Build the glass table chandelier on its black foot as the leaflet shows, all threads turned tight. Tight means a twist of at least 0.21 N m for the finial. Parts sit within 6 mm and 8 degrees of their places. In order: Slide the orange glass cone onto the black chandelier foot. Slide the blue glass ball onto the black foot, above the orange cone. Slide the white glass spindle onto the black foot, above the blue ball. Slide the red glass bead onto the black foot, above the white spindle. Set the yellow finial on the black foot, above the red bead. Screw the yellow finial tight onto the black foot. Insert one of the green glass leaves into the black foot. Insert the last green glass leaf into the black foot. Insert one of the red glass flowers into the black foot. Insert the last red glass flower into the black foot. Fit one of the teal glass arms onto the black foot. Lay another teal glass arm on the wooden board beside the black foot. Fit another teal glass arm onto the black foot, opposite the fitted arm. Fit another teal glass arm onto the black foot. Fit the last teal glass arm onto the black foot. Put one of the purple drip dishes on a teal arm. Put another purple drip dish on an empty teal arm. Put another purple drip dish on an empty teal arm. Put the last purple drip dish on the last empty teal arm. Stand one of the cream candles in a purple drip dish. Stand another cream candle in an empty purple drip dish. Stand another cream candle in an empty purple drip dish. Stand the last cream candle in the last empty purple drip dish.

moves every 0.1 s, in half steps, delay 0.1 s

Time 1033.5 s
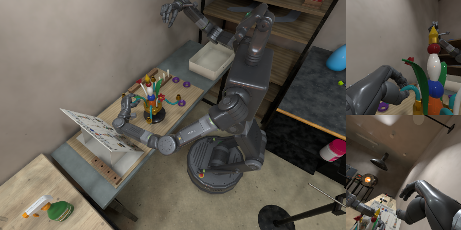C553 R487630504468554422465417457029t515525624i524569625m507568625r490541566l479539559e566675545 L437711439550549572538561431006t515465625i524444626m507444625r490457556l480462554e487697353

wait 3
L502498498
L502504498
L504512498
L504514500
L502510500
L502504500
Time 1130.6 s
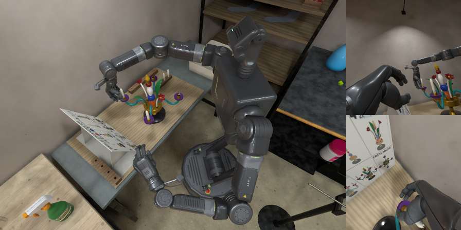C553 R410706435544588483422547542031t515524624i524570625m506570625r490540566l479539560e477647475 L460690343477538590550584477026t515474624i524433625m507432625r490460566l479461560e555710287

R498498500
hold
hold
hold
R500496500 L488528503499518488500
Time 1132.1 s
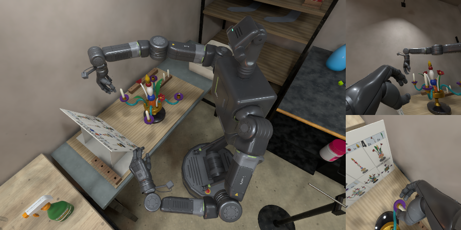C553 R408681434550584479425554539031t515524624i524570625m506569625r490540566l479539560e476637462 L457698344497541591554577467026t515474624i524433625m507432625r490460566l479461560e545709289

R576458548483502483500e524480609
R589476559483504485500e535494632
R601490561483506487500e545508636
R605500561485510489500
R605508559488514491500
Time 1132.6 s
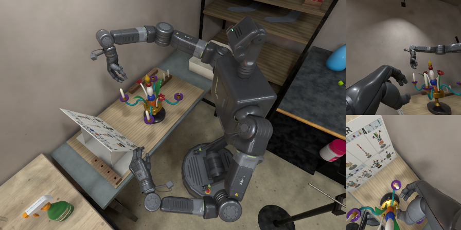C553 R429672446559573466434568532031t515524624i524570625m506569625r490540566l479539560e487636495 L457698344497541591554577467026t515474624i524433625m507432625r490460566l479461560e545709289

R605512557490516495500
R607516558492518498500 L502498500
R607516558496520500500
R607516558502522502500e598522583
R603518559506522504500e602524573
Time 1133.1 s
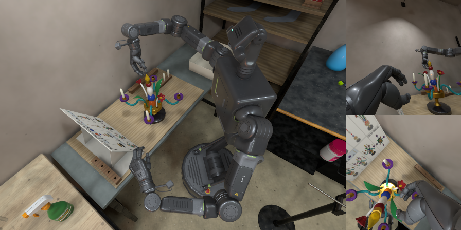C553 R458676462552570452441571539031t515524624i524570625m506569625r490540566l479539560e509643522 L457698344497541591554577467026t515474624i524433625m507432625r490460566l479461560e545709289

R601524563508524506500e607526564
R593534567512524507500
R582542572518522509500
R566552577521520511500
R548560581523520513500
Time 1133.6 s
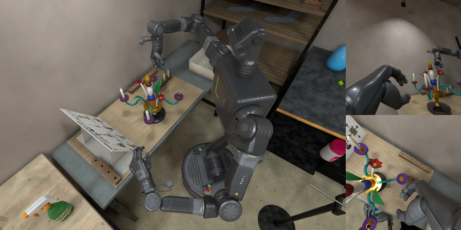C553 R479686481536580452445560559031t515524624i524570625m506569625r490540566l479539560e537652535 L457698344497541591554577467026t515474624i524433625m507432625r490460566l479461560e545709289

R528570580527518513500
R512576579531518516500
R494578574533514516500
R482580571535512518500
R473582567537508520500
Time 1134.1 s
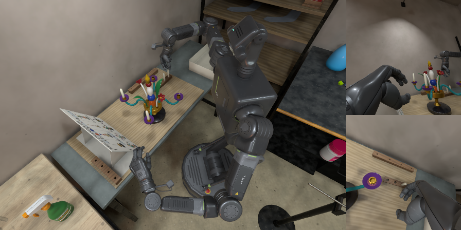C553 R481706502518594471449534579031t515524624i524570625m506569625r490540566l479539560e552657537 L457698344497541591554577467026t515474624i524433625m507432625r490460566l479461560e545709289

R469582566539504522500
R469576560537500522500
R473568553533498520500
R482546535523498513500
R491520514
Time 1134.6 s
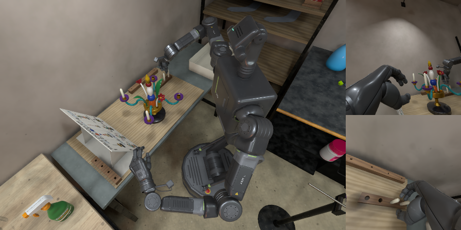C553 R474725517502600499446501584031t515524624i524570625m506569625r490540566l479539560e551656537 L457698344497541591554577467026t515474624i524433625m507432625r490460566l479461560e545709289

hold
R498498498
hold
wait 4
R498498496 L498500498
hold
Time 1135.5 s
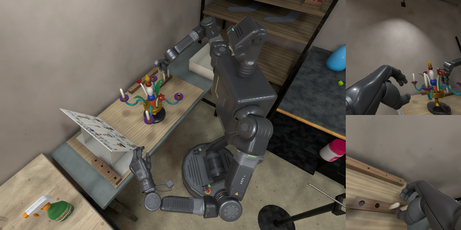C553 R473726518501600500447500585031t515524624i524570625m506569625r490540566l479539560e551656537 L457698344497541591554577467026t515474624i524433625m507432625r490460566l479461560e545709289

R498498498
L500500498
hold
hold
R502528502500500502500
R502556506
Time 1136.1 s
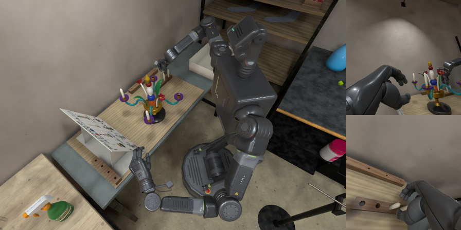C553 R473726518500600500447500585031t515524624i524570625m506569625r490540566l479539560e550656537 L457698344497541591554577467026t515474624i524433625m507432625r490460566l479461560e545709289

R502558504
R500538502
R500518498
R502504498
hold
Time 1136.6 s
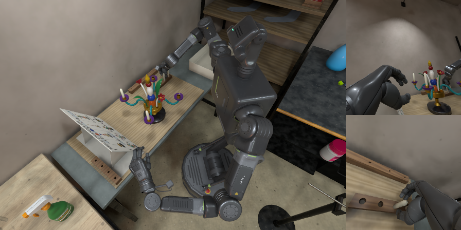C553 R473737518500600500446500584031t515524624i524570625m506569625r490540566l479539560e547657537 L457698344497541591554577467026t515474624i524433625m507432625r490460566l479461560e545709289

hold
hold
Rt500504500i500496500m500495500
hold
Ri500495500m500495500
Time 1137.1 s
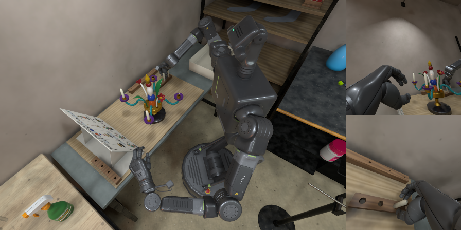C553 R473737518500600500447500585025t515527624i524567625m506566625r490540566l479539560e547656537 L457698344497541591554577467026t515474624i524433625m507432625r490460566l479461560e545709289

Rt500503500i500495500m500495500
Rt500503500i500495500m500495500
Rt500503500i500495500m500495500
Rt500503500i500495500m500495500
Rt500503500i500495500m500495500
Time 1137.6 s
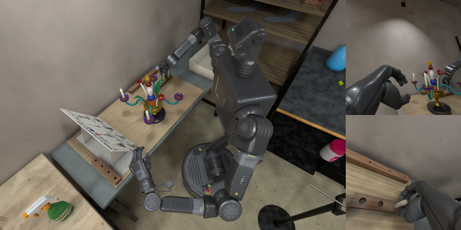C553 R473737518500600500447500585012t515531624i524559625m506558626r490540566l479539560e547656537 L457698344497541591554577467026t515474624i524433625m507432625r490460566l479461560e545709289

Rt500504500i500495500m500494500
Rt500504500i500495500m500494500
Rt500499500m500499499
Rt500507498i499497499m500497498l500500499
R500500498498500500500t501515495i498494497m500494496r500500497l500500497
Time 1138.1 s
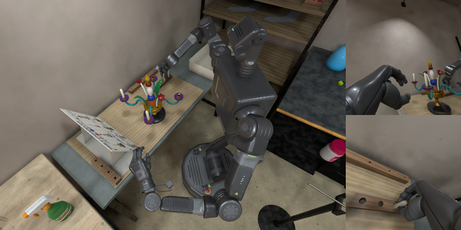C553 R473737518500600500447500585008t515532624i524555626m506554625r490540566l479539559e547656537 L457698344497541591554577467026t515474624i524433625m507432625r490460566l479461560e545709289

Rt502519494i498494497m499493496l501500497
R500498500t501514496m499494497r500500497l501501497
Rr500500497l501501497
hold
Ri499492497m500494497r500500497l500500498
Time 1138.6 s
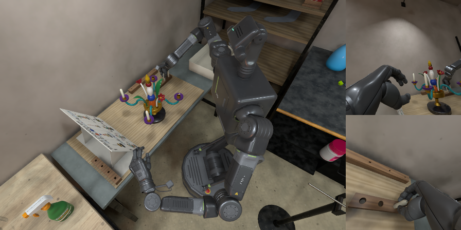C553 R473737518500600499447501585005t515535624i524556626m506553625r491540561l479540555e547656537 L457698344497541591554577467026t515474624i524433625m507432625r490460566l479461560e545709289

Rr500500497l500500498
R500494498t501514495i498492497l500500498
R500476498t501515495i497490497m500493497r499501498l500501498
R500454498t501516495i497490496e522502499
R500426492i498489496m500492497r500501499e528504499
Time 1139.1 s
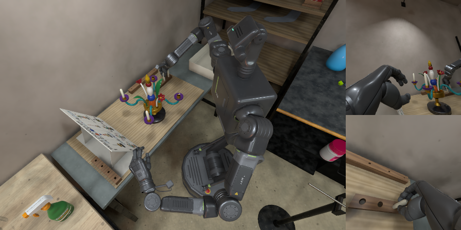C553 R473731518500600499447500585004t515535624i524556626m506553625r490541557l479541552e549656537 L457698344497541591554577467026t515474624i524433625m507432625r490460566l479461560e545709289

R501408486498500502500t501516494r500501499l500501499e528506501
R497398478496500504500t501517494
R496400470t502519493i497489495m499492495r500501499
R488406453496498502500r500501499
R481416439496496502500
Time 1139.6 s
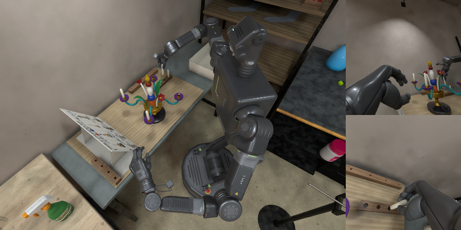C553 R471706510497600496446502584004t515535624i524555625m506553625r490542556l478542551e552657537 L457698344497541591554577467026t515474624i524433625m507432625r490460566l479461560e545709289

R476426427498494500500m499492496
R474434421500492500500
R468438420500490500500
R464438420502490498500
R462444426504490498500e408466467
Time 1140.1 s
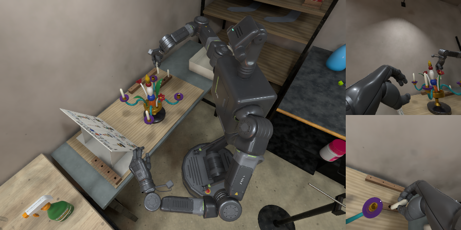C553 R464691492498600496440502580003t515535624i525556625m505552625r490543556l478542551e531652534 L457698344497541591554577467026t515474624i524433625m507432625r490460566l479461560e545709289

R461456432504492498500e418464466
R472480453502494500500
R485502473i497487495m500494497
R495508490
hold
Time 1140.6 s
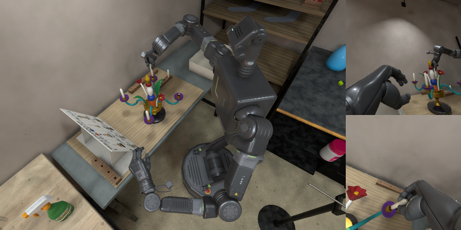C553 R458686481498600498437500578002t515536624i526556626m505551624r490543556l478542551e519647528 L457698344497541591554577467026t515474624i524433625m507432625r490460566l479461560e545709289

hold
hold
L502498498
Ri495486494m500496498
hold
R504498500
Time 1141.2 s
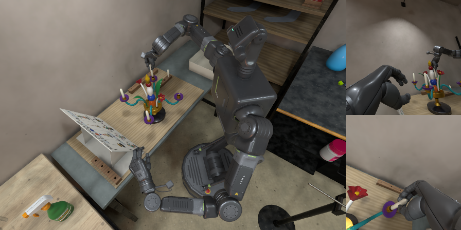C553 R458686482498600498437500577002t515536624i525556626m505551624r490543556l478542551e519647528 L457698344497541591554577467026t515474624i524433625m507432625r490460566l479461560e545709289

hold
hold
R502498500
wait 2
Ri497491497m501497499l501499502
hold
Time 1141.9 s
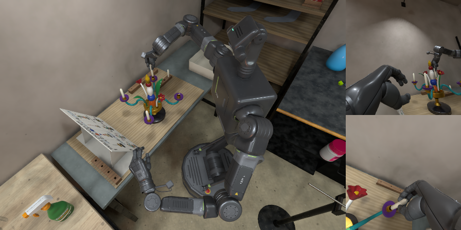C553 R458686482498600498437500577002t515537623i525557626m506551624r490543556l478541551e519647528 L457698344497541591554577467026t515474624i524433625m507432625r490460566l479461560e545709289

Rt501516494l501499502
Ri497488495l501499501
Ri497487495
Ri498490497m500498499l501499501
hold
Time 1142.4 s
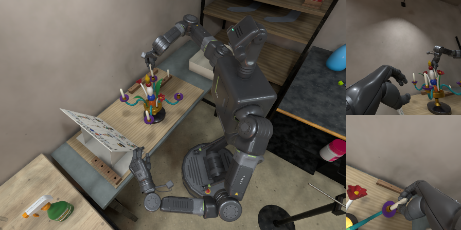C553 R458686482498600498437500577002t517537623i525558626m506551625r490543556l479540553e519647528 L457698344497541591554577467026t515474624i524433625m507432625r490460566l479461560e545709289

hold
hold
R504504496508500506500
R508508494513500513500
R508508496511500511500
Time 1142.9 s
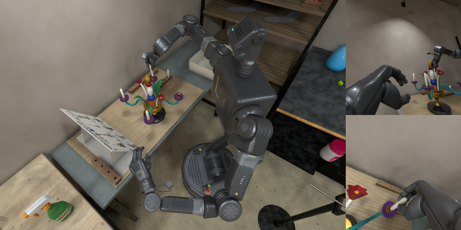C553 R459688481494600503437494577002t517538623i525559627m506552625r490543556l479539553e518647528 L457698344497541591554577467026t515474624i524433625m507432625r490460566l479461560e545709289

hold
hold
hold
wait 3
R502500498502500504500
R502502498504500508500
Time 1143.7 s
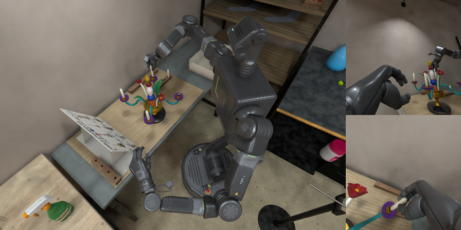C553 R459688481491599505437491577002t517538623i525559627m506552625r490543556l479539553e518648528 L457698344497541591554577467026t515474624i524433625m507432625r490460566l479461560e545709289

R502504500
R502504500
R502504500
R502504498
R502504498
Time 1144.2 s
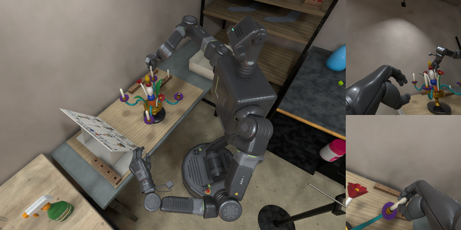C553 R459690482489599506437488577002t517538623i525559627m506552625r490543556l479539553e518648528 L457698344497541591554577467026t515474624i524433625m507432625r490460566l479461560e545709289

R502506498
R502506500
R500508500
R500508500
R500510498
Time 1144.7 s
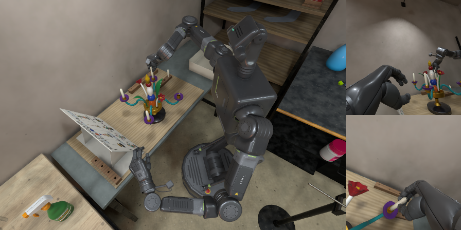C553 R459691481489599506437488577002t517538623i525559627m506552625r490543556l479539553e518649528 L457698344497541591554577467026t515474624i524433625m507432625r490460566l479461560e545709289

hold
hold
R502502500
hold
hold
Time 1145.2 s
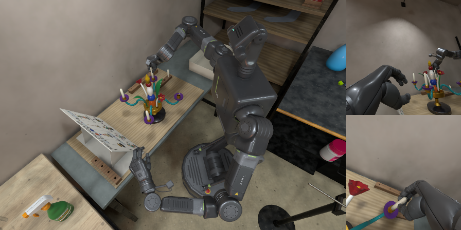C553 R459692481488599506437488577002t517538623i525559627m506552625r490543556l479539553e518649528 L457698344497541591554577467026t515474624i524433625m507432625r490460566l479461560e545709289

hold
R502504500
R502508502498502500500
R502516502
R502522500
R502522500
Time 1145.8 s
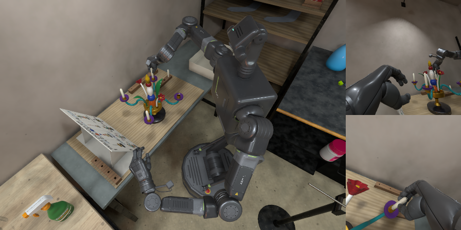C553 R459695482488599506438488578002t517538623i525559627m506552625r490543556l479539553e519650528 L457698344497541591554577467026t515474624i524433625m507432625r490460566l479461560e545709289

R502518498
R502512498
R502508498
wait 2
Rt500507498i498494499m500499500l500499501
Rt500499500i500499500m500500501l500500501
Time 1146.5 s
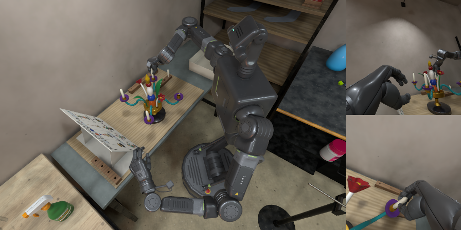C553 R459696481488599506438488578002t517539623i525560627m506552625r490543556l479539553e519651528 L457698344497541591554577467026t515474624i524433625m507432625r490460566l479461560e545709289

Ri500501500m500501500l500501500
Rt500498500i500501499m500502500l500501500
Rt500498500i499501499m500503500
Rt500497500i499502499m500504500l501500500
Rt499490501i499509499m500515500r500499504l501500502
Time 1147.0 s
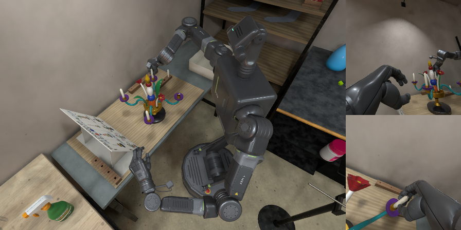C553 R459697481489599506438489578009t517535623i525563627m506555625r490543556l479540554e519651528 L457698344497541591554577467026t515474624i524433625m507432625r490460566l479461560e545709289

Rt499489501i499509498m500518500l500500503
Rt499492501i499505499m500513500r500497504l500500503
Rt499497501i499500500m500503501r500499505l500500503
Rr500499505
Ri500498500l500500502
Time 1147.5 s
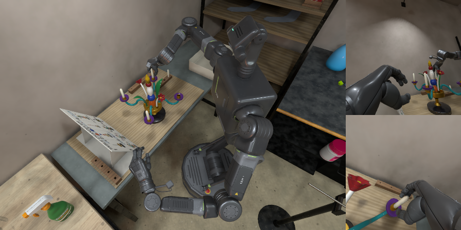C553 R459697481489599506438489578028t515526625i524569626m506569626r490540564l479539558e519651528 L457698344497541591554577467026t515474624i524433625m507432625r490460566l479461560e545709289

Rm500499500
Rr500500502
Rl501500501
Rt500499500i500501500m500501500
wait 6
R500496500
R500492500
R502476500
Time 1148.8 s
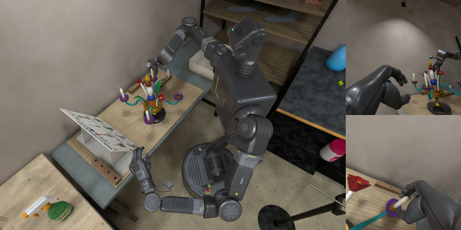C553 R459697481489599506438489578029t515525625i524569625m506569626r490540566l479539560e519651528 L457698344497541591554577467026t515474624i524433625m507432625r490460566l479461560e545709289

R502458500
R502438498
R502430500
R504444502495496490500
R506468506489494481500e514482505
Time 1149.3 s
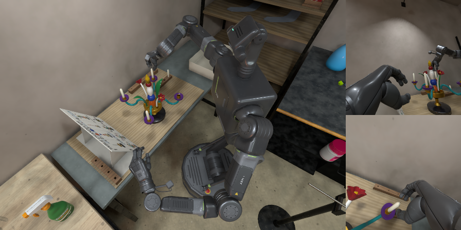C553 R460682482493600503436493577029t515525625i524569625m506569626r490540566l479539560e519647528 L457698344497541591554577467026t515474624i524433625m507432625r490460566l479461560e545709289

R506486506491496484500e510492505
Re504496502
hold
hold
hold
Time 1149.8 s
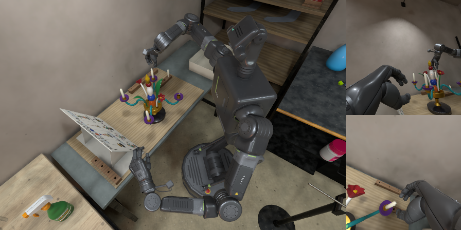C553 R460681482498600500435499576029t515525625i524569625m506569626r490540566l479539560e520646529 L457698344497541591554577467026t515474624i524433625m507432625r490460566l479461560e545709289

hold
R500500500t500504500i500497500m500497500
R500502500t500506500i500495500m500494500
R502504500t500506500i500495500
R502504500t500505500i500494500m500494500
R502502500t500505500i500494500m500494500
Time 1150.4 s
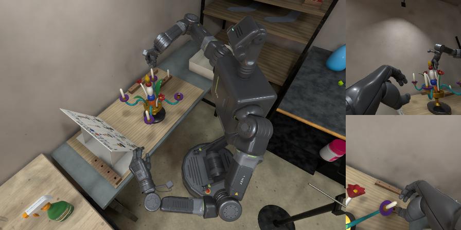C553 R460683482498600500435499576015t515532625i524562626m506562626r490540566l479539560e520646529 L457698344497541591554577467026t515474624i524433625m507432625r490460566l479461560e545709289

R502502500t500505500i500494500m500494500
R502504500t500505500i500494500m500494500
Rt500505500i500494500m500494500
R500502500t500505500i500494500m500494500
R500502500t500506500i500495500m500495500
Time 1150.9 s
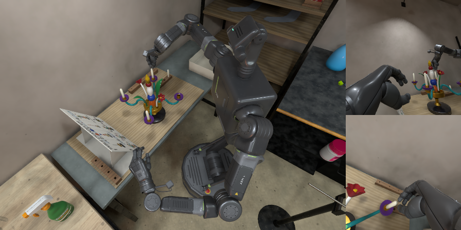C553 R460684482498600500435499576000t515538625i524554626m506553626r490540566l479539560e520646529 L457698344497541591554577467026t515474624i524433625m507432625r490460566l479461560e545709289

R502504498t500506498i499496498m500496498r500500499
R502504498t502520492i497489496m499490495r500500498l500500498
R502506500t504531484i495484493m498485491r500500497
R502506500t503526487i496486494m499487493r500500497l501500497
R502506500t501516493i496492496m499493496r500500497
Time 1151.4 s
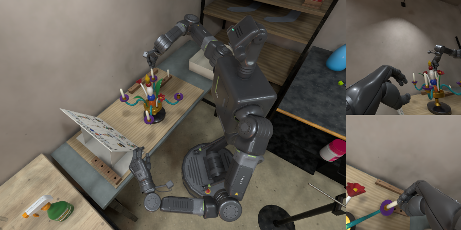C553 R460685482498600500435499576000t515547622i524548625m505548624r491540563l479539557e520647529 L457698344497541591554577467026t515474624i524433625m507432625r490460566l479461560e545709289

R500506500t501505498i497499499m500498499r500500497l501500498
R500506500t501498500i501500500m501501501r500500497l500500498
Rr500500497l500500498
R504506500r499501498l500500498
R504508500l500501499
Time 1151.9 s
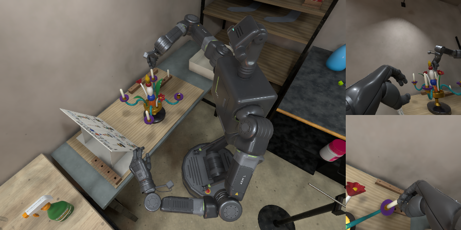C553 R461686483497600500435498576000t515543623i524549625m505550625r490540559l479540554e521647529 L457698344497541591554577467026t515474624i524433625m507432625r490460566l479461560e545709289

R502508502t500501499r499502500
R498508502i500501500r500501501l500500501
R496508500m499500500l500500501
R496508498
R500508496t500501500m500501500
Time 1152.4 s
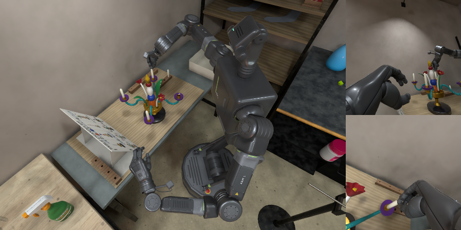C553 R460686483497600500435498576000t514543623i524549624m505549625r490541560l478540555e521647529 L457698344497541591554577467026t515474624i524433625m507432625r490460566l479461560e545709289

R502508496
Ri501502501
R502508500
Rt500500499
hold
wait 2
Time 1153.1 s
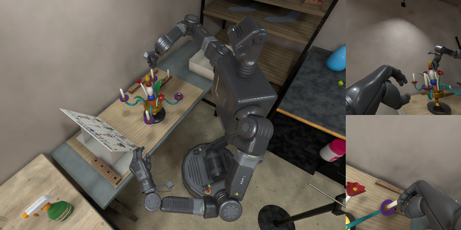C553 R460686483497600500435498576000t514543622i524549625m505550625r490541560l478540555e521647529 L457698344497541591554577467026t515474624i524433625m507432625r490460566l479461560e545709289

hold
R502508500
R504508500
R502508502
R500508502
R498508500
R496508498
R498508496
